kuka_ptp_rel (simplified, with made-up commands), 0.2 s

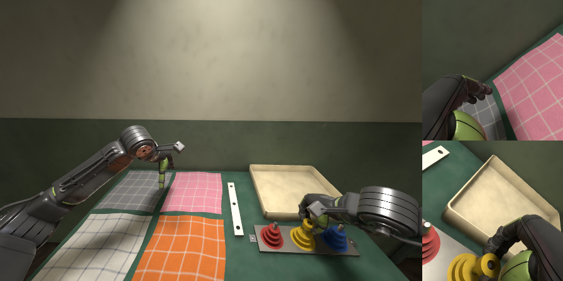R joints 78 80 -72 135 -118 75 -123, 402 -286 891, 0 0 -100, 100 1 0, 24, tips 14 26 125, 24 64 125, 6 65 125, -10 43 56, -22 42 51. L joints 73 41 -51 106 53 -98 49, 534 189 952, 0 0 -100, -100 0 0, 96, tips 15 12 123, 21 -106 124, 4 -106 125, -13 -107 122, -28 -104 102. Torso joints 307. Base. Camera 114 3 1307, 90 4 -44, 4 -100 0

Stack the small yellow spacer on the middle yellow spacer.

R: PTP_REL {A1 -0.67, A2 0.04, A3 -0.38, A4 0.07, A5 -0.84, A6 -0.63, A7 0.37}
R: GRIP(9.3)
